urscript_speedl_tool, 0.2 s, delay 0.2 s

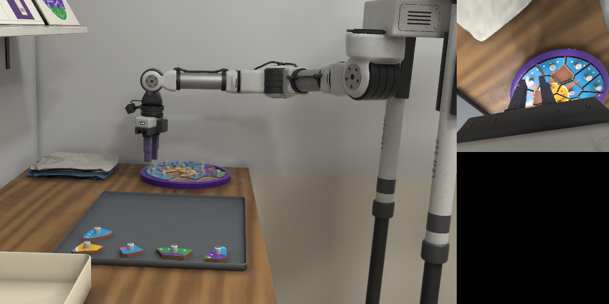R -211 378 1729, -1 100 0, 37 0 93, 26. Base. Camera 1184, 1 20 98, 100 -4 0

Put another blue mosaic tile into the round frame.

speedl(in_tool([-0.114, -0.269, -0.001, -0.01, 0.02, 0.41]), a=5)
rq_move(196)
set_base([0.000, 0.000, 0.00])
